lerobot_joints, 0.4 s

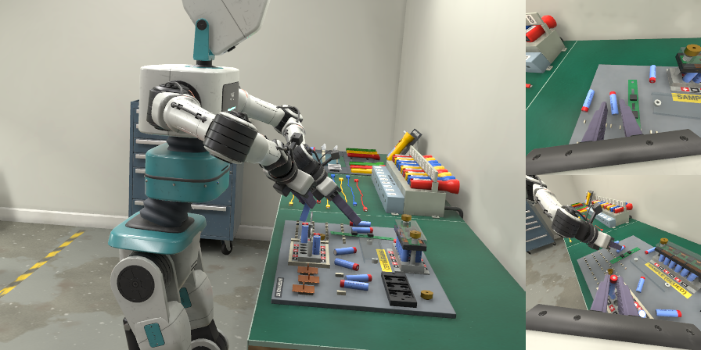R joints 85 54 -108 136 40 -26 55, 365 6 157, 29 77 -57, 84 -50 -24, 17. L joints 66 51 -98 125 17 -87 105, 490 251 58, 66 25 -71, 34 -94 0, 29. Torso joints 380. Base. Camera 495 -1704 554, -14 97 -19, 99 16 5
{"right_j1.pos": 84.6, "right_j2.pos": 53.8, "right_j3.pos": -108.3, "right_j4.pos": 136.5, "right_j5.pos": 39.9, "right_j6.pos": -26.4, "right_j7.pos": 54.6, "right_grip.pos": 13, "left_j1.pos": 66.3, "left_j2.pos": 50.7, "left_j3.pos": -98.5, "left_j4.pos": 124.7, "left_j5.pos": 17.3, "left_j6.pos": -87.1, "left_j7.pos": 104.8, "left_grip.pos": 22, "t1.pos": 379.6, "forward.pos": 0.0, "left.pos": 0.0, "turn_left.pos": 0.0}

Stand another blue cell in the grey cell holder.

{"right_j1.pos": 73.4, "right_j2.pos": 57.1, "right_j3.pos": -105.1, "right_j4.pos": 138.7, "right_j5.pos": 18.7, "right_j6.pos": -27.1, "right_j7.pos": 51.4, "right_grip.pos": 0, "left_j1.pos": 66.3, "left_j2.pos": 50.7, "left_j3.pos": -98.5, "left_j4.pos": 124.7, "left_j5.pos": 17.3, "left_j6.pos": -87.2, "left_j7.pos": 104.8, "left_grip.pos": 22, "t1.pos": 379.6, "forward.pos": 0.0, "left.pos": 0.0, "turn_left.pos": 0.0}
